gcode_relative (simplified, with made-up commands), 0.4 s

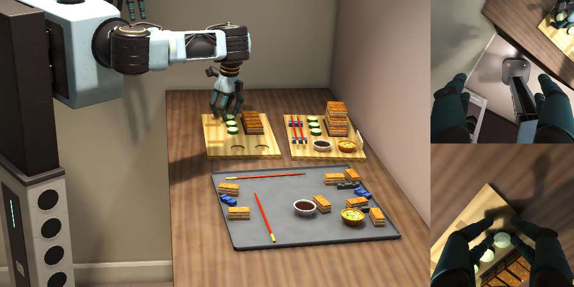R 541 -33 35, -1 8 -100, 99 16 0, 27, tips 19 -22 131, 19 22 131, -19 22 131, -19 -22 131. L 349 220 335, 0 0 -100, 0 -100 0, 112, tips 19 66 131, 19 -66 131, -19 -66 131, -19 66 131. Base. Camera -676 -1403 789, 59 69 -43, 76 -65 2

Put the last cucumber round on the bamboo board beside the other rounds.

T1 G91 G1 X0.6 Y0.0 Z-1.0 A0.0 B0.0 C0.0 S44.1
T1 M100 (thumb) 0.0 -3.0 0.0
T1 M100 (index) 0.0 3.0 0.0
T1 M100 (middle) 0.0 9.2 1.0
T1 M100 (ring) 0.0 -9.1 1.0
